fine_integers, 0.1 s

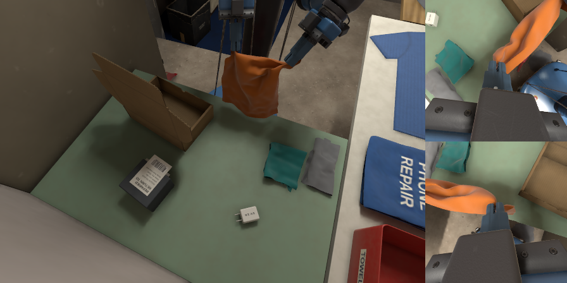R 422 70 273, 51 27 -82, 48 -88 0, 2. L 411 238 274, 50 -37 -78, -75 -63 -19, 2. Base. Camera 944 262 702, -41 -23 -88, -44 90 -2
42243,7048,27310,-27738,-7077,-8796,213,41062,23773,27387,25599,-12968,9928,213,0,0,0

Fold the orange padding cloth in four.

43665,7068,26488,-27620,-7259,-8602,401,42658,23879,26465,25945,-11908,9683,0,-1,-21,0
